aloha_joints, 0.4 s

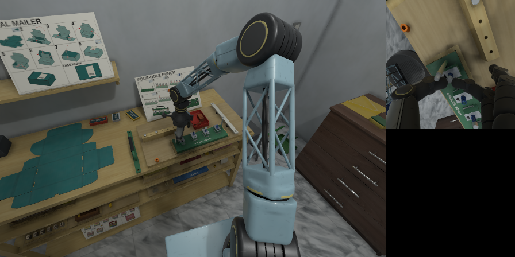R joints 22 41 36 106 -28 45 50, 689 77 893, -6 6 -100, 93 -36 -7, 7, tips 0 -18 158, 30 95 176, 0 12 160, -30 95 176. Torso joints 482. Camera 18 183 1636, 68 -18 -71, -25 -97 0
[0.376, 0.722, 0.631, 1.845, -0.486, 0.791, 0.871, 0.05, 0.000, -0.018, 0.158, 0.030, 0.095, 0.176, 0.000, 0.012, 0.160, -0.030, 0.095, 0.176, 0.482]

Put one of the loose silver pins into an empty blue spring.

[0.376, 0.722, 0.631, 1.844, -0.486, 0.791, 0.871, 0.07, 0.000, -0.021, 0.158, 0.030, 0.095, 0.176, 0.000, 0.013, 0.160, -0.030, 0.095, 0.176, 0.482]
